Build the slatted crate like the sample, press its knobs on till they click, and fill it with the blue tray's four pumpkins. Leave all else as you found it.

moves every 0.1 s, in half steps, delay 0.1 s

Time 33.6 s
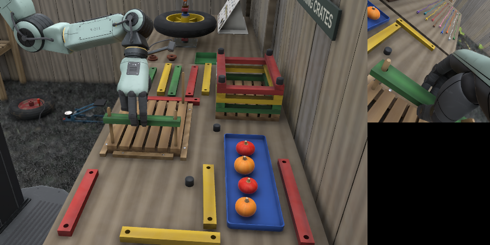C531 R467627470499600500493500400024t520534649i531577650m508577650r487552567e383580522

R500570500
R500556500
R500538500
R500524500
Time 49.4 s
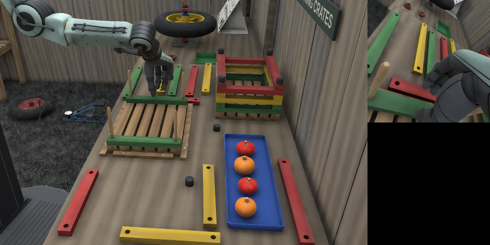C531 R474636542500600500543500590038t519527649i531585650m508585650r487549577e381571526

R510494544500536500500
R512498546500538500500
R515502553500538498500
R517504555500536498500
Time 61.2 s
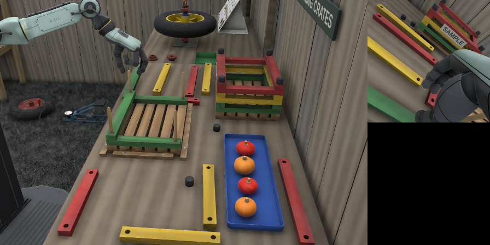C531 R447631570500600499600499493045t519524649i531588650m508588650r486548580e336583536

R492548572
R494542560
R494532542
R494520525
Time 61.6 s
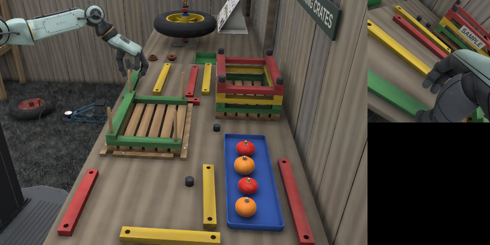C531 R445641585500600499600500493045t519524649i531588650m508588650r486548580e340583539

R496510512
hold
hold
R500500498500500502500
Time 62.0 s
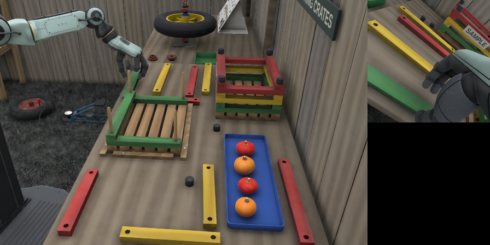C531 R445642588501600500600499493045t519524649i531588650m508588650r486548580e341583539

hold
hold
R500510500
R500520500
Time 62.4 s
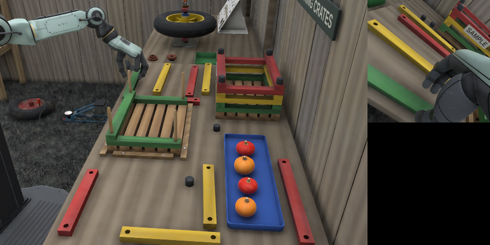C531 R445643588500600500600500493045t519524649i531588650m508588650r486548580e341582540

R500530500
R500536500
R500530500
R498520500
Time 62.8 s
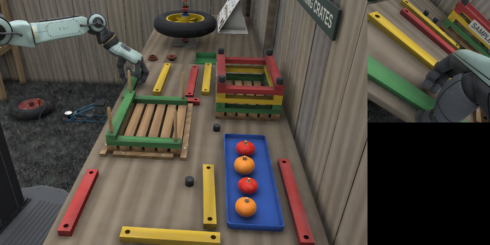C531 R445650588499600500600501493045t519524649i531588650m508588650r486548580e342582540

R498510500
hold
hold
Rt500504500i500496500m500497500
Rt500507500i500492500m500493500
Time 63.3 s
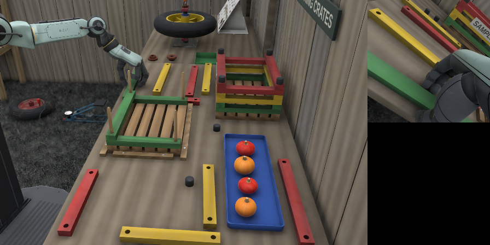C531 R445651588500600500600500493045t519524649i531588650m508588650r486548580e342582540

Rt500510500i500489500m500490500
Rt500510500i500494500m500490500
Rt500504500i500494500m500495500
Rt501505499i499495499m500498499
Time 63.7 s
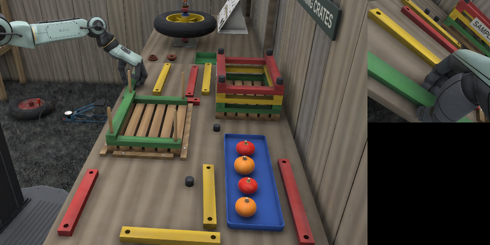C531 R445651588500600500600500493027t519533649i531579650m508579650r486548580e342582540

Rt502518494i498489496m499492496r500501497
Rt503531489i497484495m499486494r500500496
R499492496i498484495m499486494
R494476485t504531489i498483495m499485494r500500497
R488458472i498483494r500500497
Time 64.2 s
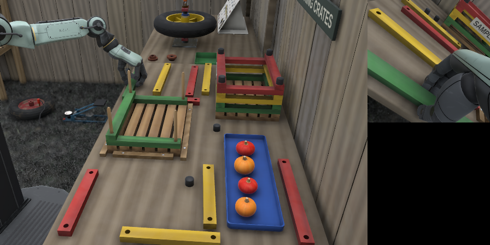C531 R444650587500600500600500493024t519534648i531577650m508578649r486548576e341583539

R484448459502498500500t504529489i498484494m499486494r500500497
R483440447t503528490i498485495m500487495r500501497
R485434437500496500500t503526491i498486495m500488495r500501497
R488430428498494500500r500501497
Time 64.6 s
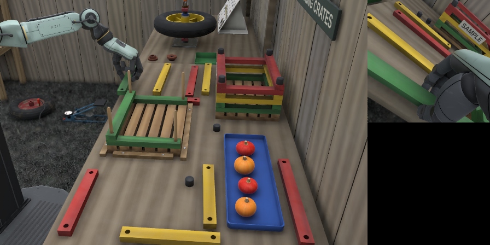C531 R441638577500600501600500495024t519534648i531577650m508578649r486549572e332583534

R493428422498492500500t503525492i498486496r500501497
R495430421500492500500i498487496
R500432417500492500500
R504438418498492502500r500502498
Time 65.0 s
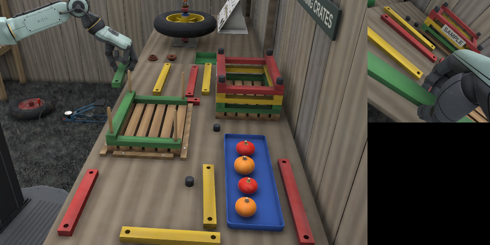C531 R439623560501600501600499501024t519534648i530577650m509578649r486550569e327583533

R507446420498492502500
R510458429500492500500
R515472437500494500500
R517484450498496500500
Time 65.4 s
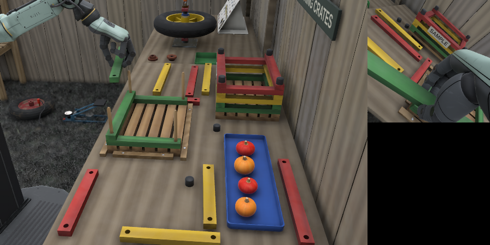C531 R440612543500600501600499507024t519534648i530577650m509578649r486552567e330583535

R515496466498496502500
R511500481
R505500493
hold
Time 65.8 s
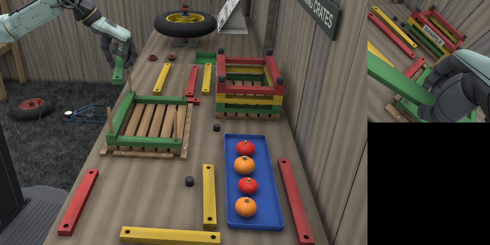C531 R443611536500600500600500509024t519534648i530577650m509578649r486552567e333583535

hold
hold
hold
B501500499
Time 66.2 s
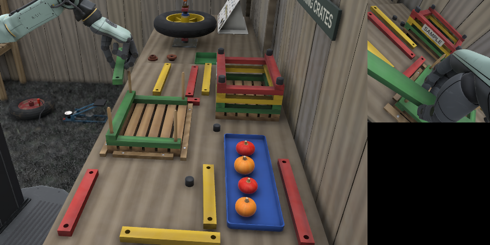C531 R443611536500600500600500509024t519534648i530577650m509578649r486552567e333583535

Rt502524492i499487496m499489495 B506500497
B516500493
B527500489
B537499484
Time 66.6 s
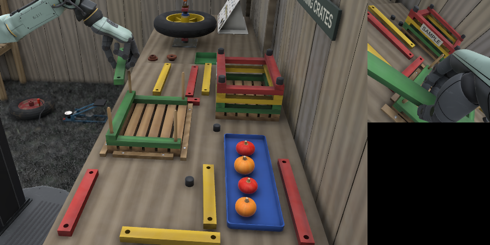C531 R445610535500600500600500508024t519534648i531577650m508578649r486552567e336583534

Rt502525492i498486496m499488496 B545499481
B551499479
R500500498 B555499478
B557499476
